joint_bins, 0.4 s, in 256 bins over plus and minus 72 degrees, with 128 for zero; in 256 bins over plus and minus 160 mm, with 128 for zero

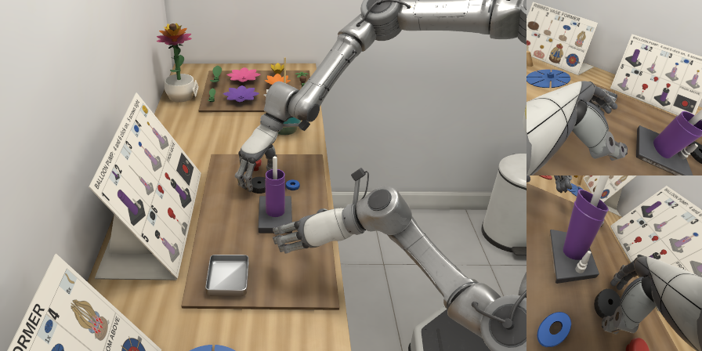R joints 78 39 -103 76 89 -20 7, 759 -110 38, 0 0 -100, 65 76 0, 63, tips 12 11 134, 25 90 135, 7 91 135, -11 44 71. L joints 25 45 -56 115 -11 -61 137, 638 149 98, 49 -59 -64, -77 -63 0, 70, tips 12 -8 134, 25 -94 136, 7 -94 135, -12 -95 131. Torso joints 721. Base. Camera 569 1084 906, 12 -81 -58, -99 -14 -2

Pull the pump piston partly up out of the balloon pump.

133 133 130 135 128 123 131 157 128 128 128 128 128 128 128 128 128 128 128 128 128 128 128 128 128 128 128 172 128 128 128 128 128 128 128 128 128 128 128 128 128 128 128 128
